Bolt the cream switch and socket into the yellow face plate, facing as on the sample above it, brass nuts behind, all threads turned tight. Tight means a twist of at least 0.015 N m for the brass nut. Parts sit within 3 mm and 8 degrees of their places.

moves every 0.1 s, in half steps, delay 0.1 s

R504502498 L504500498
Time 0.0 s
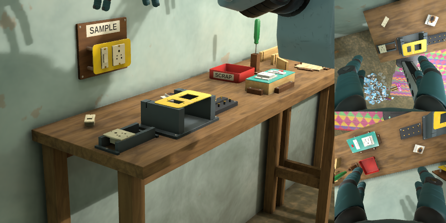C518 R538527644500600500421500438112t519434631i519566631m481566631r481434631e610486622 L477528539500600500579500562112t519566631i519434631m481434631r481566631e485496466

B499504503
B497513510
L500502496 B493525518
B490536526
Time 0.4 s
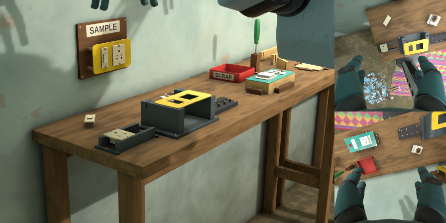C518 R531527639500600499423500436112t519434631i519566631m481566631r481434631e604486618 L474528532500600499577501564112t519566631i519434631m481434631r481566631e483496458

B487545533
B485551538
B484553539
B485552538
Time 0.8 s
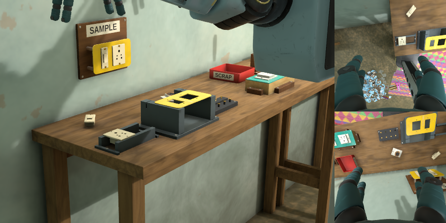C518 R504525607500600501431501428112t519434631i519566631m481566631r481434631e584485601 L459529494500600501569499572112t519566631i519434631m481434631r481566631e478494427

B487547535
B489539529
R502504505 B492529522
B496518514
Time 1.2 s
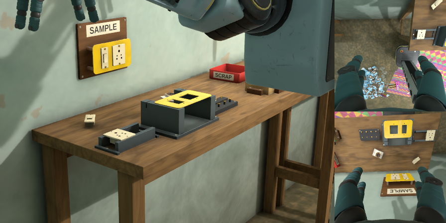C518 R485527586501600500438501422112t519434631i519566631m481566631r481434631e565486584 L450529469501600500562499578112t519566631i519434631m481434631r481566631e476492403

hold
hold
hold
hold
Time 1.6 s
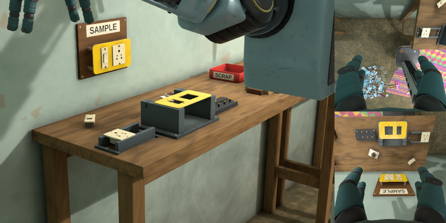C518 R485527585500600500438500421112t519434631i519566631m481566631r481434631e563487583 L451528468500600500562500579112t519566631i519434631m481434631r481566631e476492401

hold
hold
hold
hold
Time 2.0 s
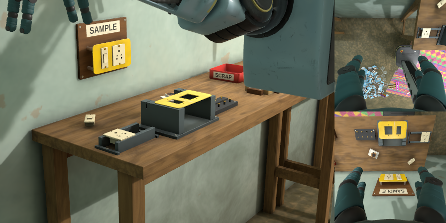C518 R484526583500600500439500421112t519434631i519566631m481566631r481434631e563486582 L450529466500600500561500579112t519566631i519434631m481434631r481566631e476493401

hold
hold
hold
L504502498
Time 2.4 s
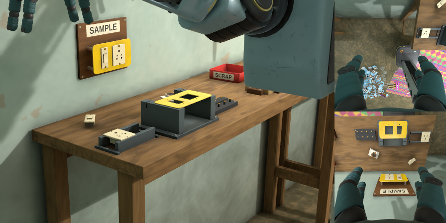C518 R484527584500600500438500421112t519434631i519566631m481566631r481434631e563486582 L450529467500600500562500579112t519566631i519434631m481434631r481566631e476493401

R506502499 L505502502
L501504508499506503500
L495508518501514508500
L487514525501526513500
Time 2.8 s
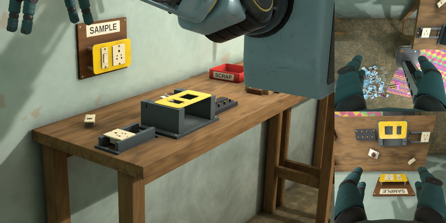C518 R484527584500600500439500421112t519434631i519566631m481566631r481434631e563486582 L450529468499600500564501577112t519566631i519434631m481434631r481566631e476493401

L478520536502540519500
L473526547500552526500e496510500
L467530558501568532500e495506502
L465534570499582538500e493506505
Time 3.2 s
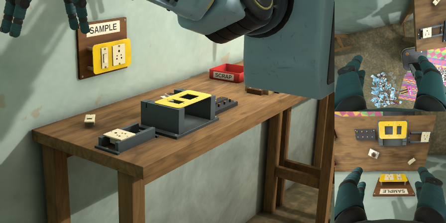C518 R484527584500600500439500421112t519434631i519566631m481566631r481434631e563486582 L445534475485599503584511553112t519566631i519434631m481434631r481566631e474491404

L464538583495598544500e490506511
L467540595491614550500e489506514
L474542610485630557500e486506517
L487546621481646561500e485508520
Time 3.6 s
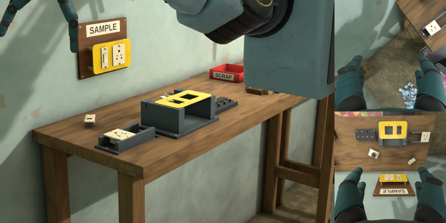C518 R484527584500600500439500421112t519434631i519566631m481566631r481434631e563486582 L439541491464592514593537493112t519566631i519434631m481434631r481566631e472487410

L506548635475660568500e483508525
L529546647470674576500e482510528
L549534662468690592500e482510528
L564508675472698615500e483512527
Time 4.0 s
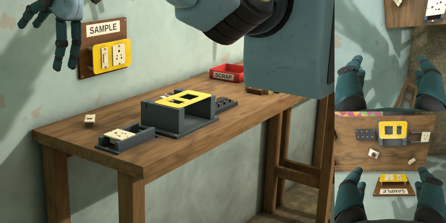C518 R484527584500600500439500421112t519434631i519566631m481566631r481434631e563486582 L441547511453580537539556427112t519566631i519434631m481434631r481566631e469485420

L572472676480694633500e487512521
L585442664490682646500e490512511
L604428642495672653500e493510505
L630440618496666657500e495508502
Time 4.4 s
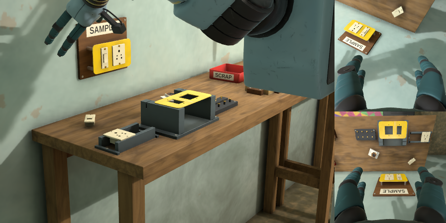C518 R484527584500600500439500421112t519434631i519566631m481566631r481434631e563486582 L455537542467547582415522453112t519566631i519434631m481434631r481566631e468484429

L658462588498664651500e495510502
L685494554499660638500e489518500
L698524518499658618500e484530498
L694554480493652599500e477542497
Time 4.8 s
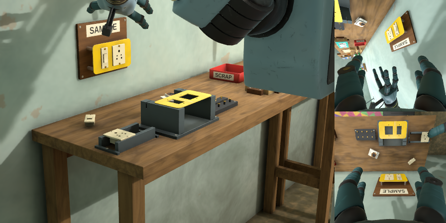C518 R485527584500600500438500421112t519434631i519566631m481566631r481434631e563486582 L484536551516540590419453535112t519566631i519434631m481434631r481566631e468483435

L667578449484642588500e474550496
L622598425473626584500e473554492
L568608416466608587500e472558490
L516610417465592590500e474558490
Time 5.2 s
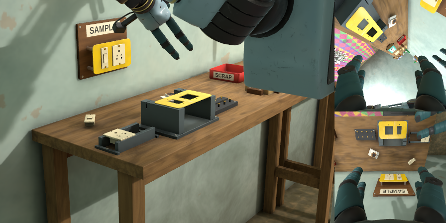C518 R484527584500600500439500421112t519434631i519566631m481566631r481434631e563486582 L504549541545561564479437575112t519566631i519434631m481434631r481566631e465487440

L470600426466576591500e475556489
L436586438468562592500e479550487
L412566453469546590500e482546488
L399546468474534586500e485540485
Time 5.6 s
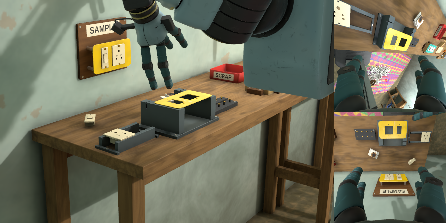C518 R484527584500600500439500421112t519434631i519566631m481566631r481434631e563486582 L494565528522591534542459581112t519566631i519434631m481434631r481566631e462493443

L395526480479522581500e486538484
L399510488484514573500e489530481
L407498493487508565500e490526478
L420490498491504554500e491522475
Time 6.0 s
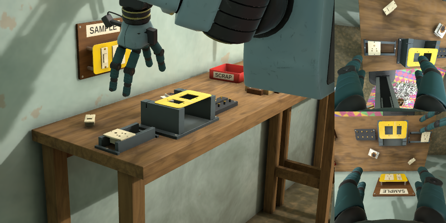C518 R484527584500600500439500421112t519434631i519566631m481566631r481434631e563486582 L479567526492596526559484579112t519566631i519434631m481434631r481566631e461498445

L435488500493500544500e491522475
L452488501497498534500e492520473
L470492500499498522500
hold
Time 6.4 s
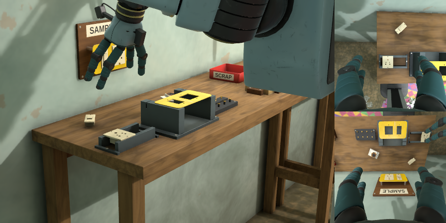C518 R484527584500600500439500421112t519434631i519566631m481566631r481434631e563486582 L470565525473593523561498579112t519566631i519434631m481434631r481566631e460500446

hold
L501500502499500503500
hold
hold
